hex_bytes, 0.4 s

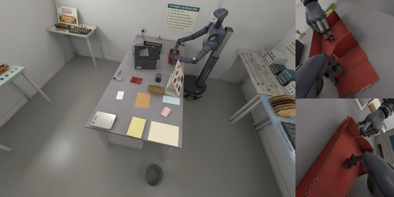R 523 1172 1924, -27 96 6, -26 -1 -97, 88, tips 15 -5 124, 24 97 126, 7 99 125, -9 41 66, -21 39 60. L 470 1190 1678, 2 100 9, -22 9 -97, 31, tips 16 -14 107, 16 -77 108, 6 -44 75, -10 -40 66, -21 -39 60. Base. Camera 1189, 5 78 62, 100 -6 0

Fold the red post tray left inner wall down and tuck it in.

7F98067FF7FD80980C3F98008008007FE80C8048008008008008008008008008007FE7FB7D3800800800D597F67E67F6800800800800800800800800800800800800800800800
